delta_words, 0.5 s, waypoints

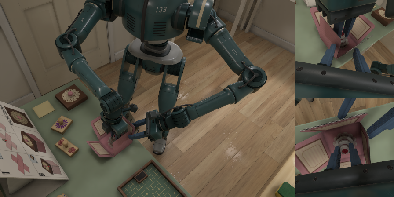R -92 798 499, 1 100 0, 68 -1 -73, 22. L -23 777 511, -85 52 3, 3 -1 100, 44. Base. Camera 839, 4 75 66, 100 -5 0

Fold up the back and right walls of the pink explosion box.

R down 4 tipaway 0 close 5 L left 5 away 8 tipleft 1 close 1 B500500500
